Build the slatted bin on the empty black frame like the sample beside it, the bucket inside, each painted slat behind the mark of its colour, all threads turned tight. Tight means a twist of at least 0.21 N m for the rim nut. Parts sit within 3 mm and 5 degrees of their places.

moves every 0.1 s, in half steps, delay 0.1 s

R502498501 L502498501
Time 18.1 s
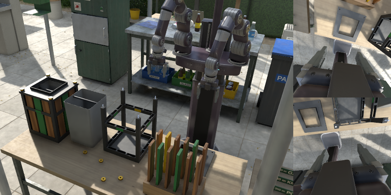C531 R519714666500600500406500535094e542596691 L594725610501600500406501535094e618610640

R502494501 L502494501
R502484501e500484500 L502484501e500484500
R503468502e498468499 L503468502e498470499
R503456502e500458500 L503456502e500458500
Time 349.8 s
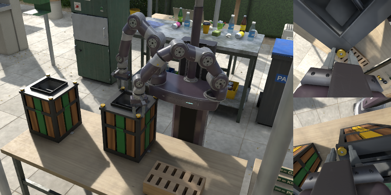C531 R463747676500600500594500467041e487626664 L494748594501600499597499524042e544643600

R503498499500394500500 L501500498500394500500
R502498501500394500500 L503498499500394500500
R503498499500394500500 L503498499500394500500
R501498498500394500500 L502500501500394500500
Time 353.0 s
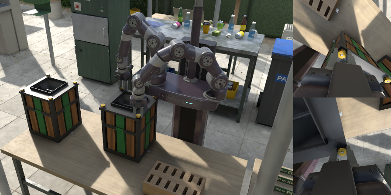C531 R463747676500600500417500556028e487626664 L493748594501600499401501511029e544643600

R503498499500594500500 L506498502500604500500
R503498499500594500500 L506498502501602498500
R503498499499592502500 L507498500501602498500
R504498498499594502500 L507498500500604500500
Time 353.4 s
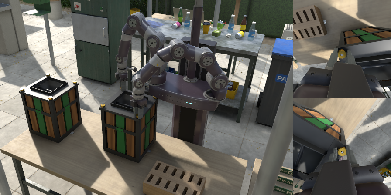C531 R463747676500600500474500597028e487626664 L493748594500600500438501578029e544643600

R504498498500594500500e500500500 L507498500498604499500e493496500
R504498498500594500500 L507498500499604497500
R504498498500594500500 L508498498499604497500
R504498498500594500500 L508498498498602499500
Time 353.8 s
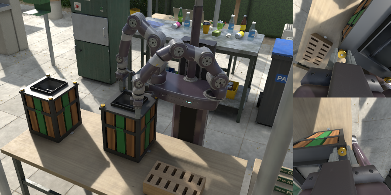C531 R463747676500600500544500590028e487626664 L493748594500600500512500599029e543642600

R504498498500594500500 L508498498498604499500
R504498498499594502500 L508498498498604499500
R504498498499594502500 L507498497499604497500
R504498498500594500500 L507498497498604499500
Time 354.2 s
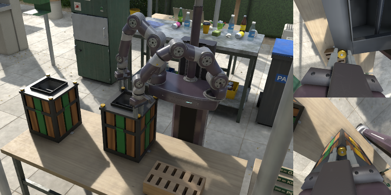C531 R463747676500600500592500539028e488626664 L493748594500600500579500562029e543642600

R504498498500594500500 L507498497500604500500
R504498498500596500500 L507498497500604500500
R504498498500594500500 L505498496498602499500
R504498498500592500500 L505498496498602499500
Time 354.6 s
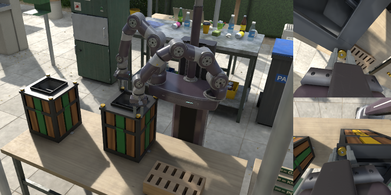C531 R463747676500600500595500469028e487626664 L493748594501600500599499488029e543642600

R503498499500588500500 L505498496500598500500
R503498499500556500500 L505498496500562500500
R503498499499520502500 L506500499500522500500
hold
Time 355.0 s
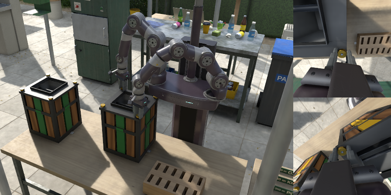C531 R463747676500600500569500427029e487626664 L493748594501600500578499437030e543642600

hold
R503498499500520500500 L506500499498518499500
R503498499500536500500 L506500499498534499500
R503498499500524500500 L506500499501526498500
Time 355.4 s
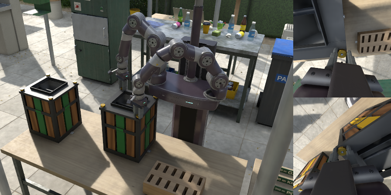C531 R463747676499600500561500421029e487626664 L493748594501600499571499430029e543642600

hold
R503498499500504500500
hold
hold
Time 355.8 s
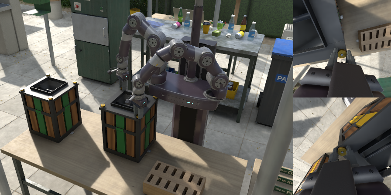C531 R463747676500600500555500417028e487626664 L493748594501600500565499424029e543643600

L506500499500518500500
L506500499500534500500
L506498499498526499500
hold
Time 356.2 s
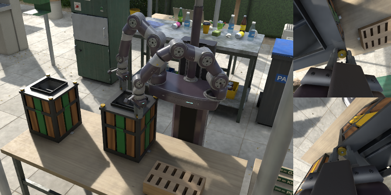C531 R463747676500600500555500417028e487626664 L493748594501600500554499416030e543642600

L504498498500502500500
hold
hold
L504498498500520500500
L504498498500534500500
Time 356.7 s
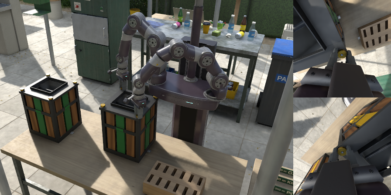C531 R463747676500600500555500417028e487626664 L494748594501600500552499415029e543642600

L504498498500526500500
hold
hold
L504500498500500500513
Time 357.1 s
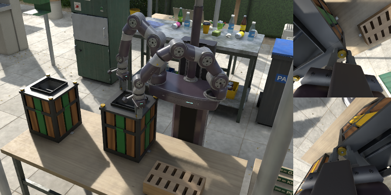C531 R463747676500600500555500416028e487626664 L494748594501600500537499407029e543642600

hold
hold
hold
L502498501500492500500
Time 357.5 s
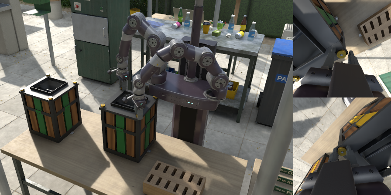C531 R463747676500600500555500416028e487626664 L494749594501600500536499407042e543642600

L503498499500452500500
L503498499500412500500
L503498499500394500500
L501498498500390500500
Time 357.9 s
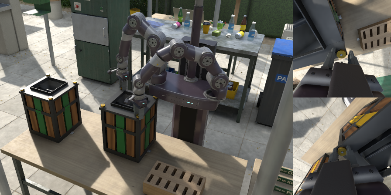C531 R463747676500600500555500416028e487626664 L494748594501600500566499425042e543642600

L501498498500388500500
L502500501500398500500
L502500501500438500500
L503498499500478500500
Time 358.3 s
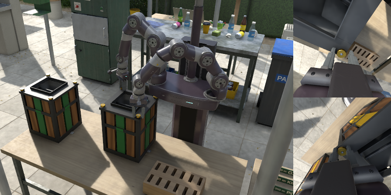C531 R463747676500600500555500416028e487626664 L494748594501600500600499496042e543642600

hold
L503498499500500500460
L503500499500500500460
L503500499500502500460
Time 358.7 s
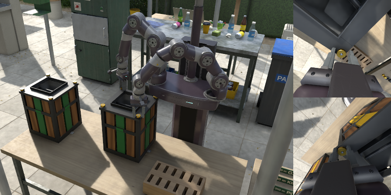C531 R463747676500600500555500416028e487626664 L494748594501600499600499506041e543642600

hold
L504500501501508498500
L504500501501540498500
L506500499500576500500
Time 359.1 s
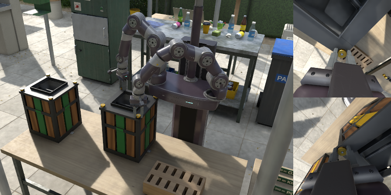C531 R463747676500600500555500416028e487626664 L493748594501600500600499504029e543642600

L506500499500594500500
L506500499500598500500
L507500500500598500500
L507498500500590500500
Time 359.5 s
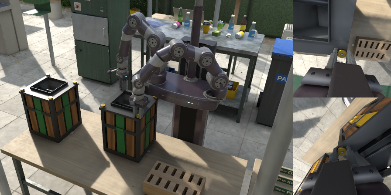C531 R463747676500600500555500416028e487626664 L493748594501600500583499444030e543643600

L506498499500558500500
hold
hold
hold
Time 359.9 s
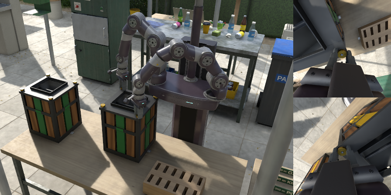C531 R463747676500600500555500416028e487626664 L493748594501600500553500415029e543642600

R503498499500500500521 L504500498498502499521
hold
hold
R501498498 L503498499
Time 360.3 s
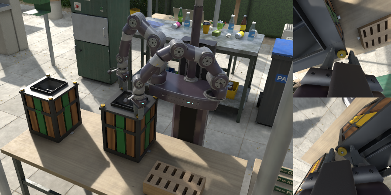C531 R463747676500600500555500417049e487626664 L494748594501600499552499415050e543643600

R501492498502498501500 L502490501500500500500
R501482498500494500500 L502478501500496500500
R501466498500490500500 L505464496500490500500
R502452497500484500500 L510452492500486500500
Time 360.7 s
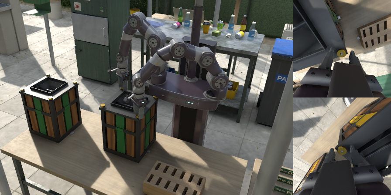C531 R463745676499600500557500418049e489625663 L494746594501600499553499415050e544641600

R496450485500480500500 L521450480502484501500
R485458468500480500500 L537462462502480501500
R478466447500476500500 L554470445500478500500
R470468427498470499500 L565472433498476499500
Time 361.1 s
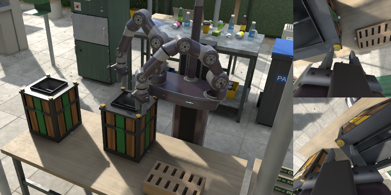C531 R461735673499600500567501426049e495620658 L498737589500600500564500423050e551634598

R466468414498468499500 L572474425498474499500
R465470409498466499500 L574476422500472500500
R467474406497466501500 L574478422500472500500
R471480403497466501500 L574480422499474497500
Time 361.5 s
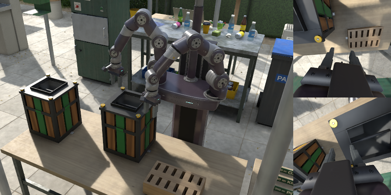C531 R454729655500600501583500444049e496617651 L513731574500600500577500437050e562627592

R474486403497466501500 L574482422499474497500
R475490404497466501500 L574484419498472499500
R481494410497468501500 L575486418498472499500
R486496423497474501500 L573488417498474499500
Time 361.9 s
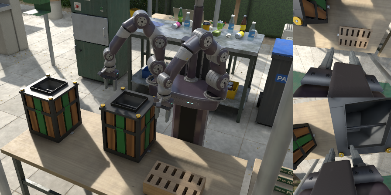C531 R447725635500600501594500467049e494618643 L528727557500600500589500454050e572623586

R491498441497480501500 L573492417498474499500
R496500463497488501500 L572494418498474499500
R497500479497494501500 L566494424498474499500
L556496434498478499500
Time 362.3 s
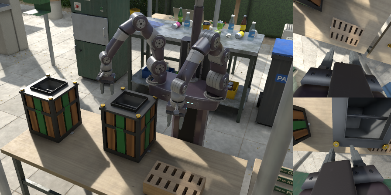C531 R445725621500600500598500482049e491619638 L543725539499600501596501473050e579623579

L542498451498484499500
R501498503500500500500 L528500469498490499500
L517500482
L507498493498498499500
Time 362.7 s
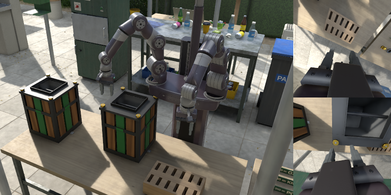C531 R445725620500600500599500483049e490619638 L553725528499600501599501485050e582624574

hold
R503498502
hold
hold
hold
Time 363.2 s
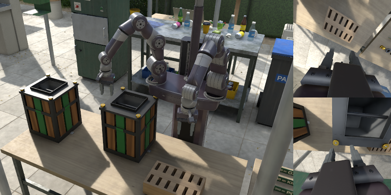C531 R445725620500600500599500483049e490619638 L553725527500600500599500486050e582624573

R503498502 L502500504
hold
hold
hold
hold
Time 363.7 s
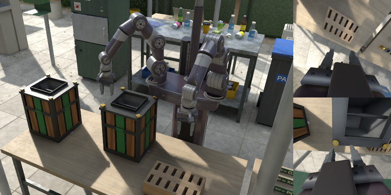C531 R445725620500600500599500483049e490619638 L553725527500600500599500486050e582624573

hold
hold
hold
hold
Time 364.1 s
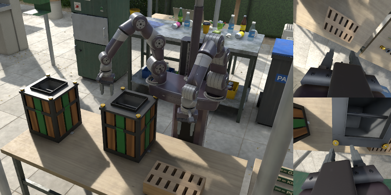C531 R445725620500600500599500483049e490619638 L553725527500600500599500486050e582624573

hold
hold
hold
hold
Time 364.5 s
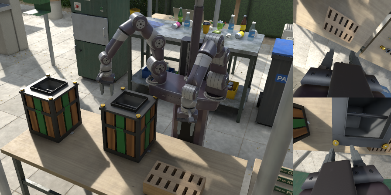C531 R445725620500600500599500483049e490619638 L553725527500600500599500486050e582624573

done
